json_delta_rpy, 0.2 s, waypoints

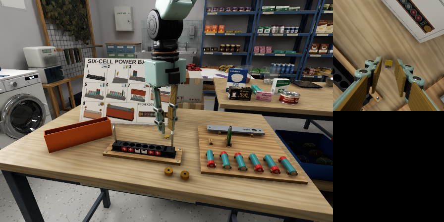R 661 -691 53, -2 1 -100, -72 -70 1, 31. Base. Camera 552 -119 363, 17 -90 -40, -98 -19 1

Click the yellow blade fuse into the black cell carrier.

{"arm": {"position": {"x": -1.7, "y": -0.9, "z": 1.0}, "rotation": {"roll": -0.3, "pitch": -1.4, "yaw": 0.0}}, "base": {"forward": -0.1, "left": -0.1, "turn_left": 0.0}}
